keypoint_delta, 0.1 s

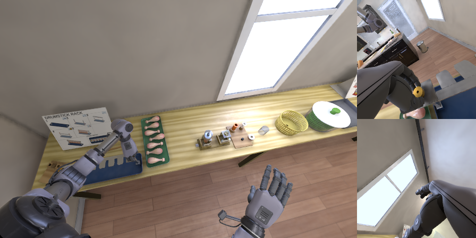R 296 524 78, 53 45 71, 25 -89 38, 96, tips 15 -12 123, 26 105 124, 5 106 125, -16 106 122, -40 102 103. L -296 845 266, 0 100 -1, -37 1 93, 23, tips 15 -27 124, 22 -65 125, 5 -65 126, -12 -43 56, -28 -40 51. Base. Camera 1043, 0 84 54, 100 0 0

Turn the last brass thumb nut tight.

R500500500i500500500r500500500 L498500499485500496517500505t501501500i500498500m500498500r500500500l500500500 B500500500
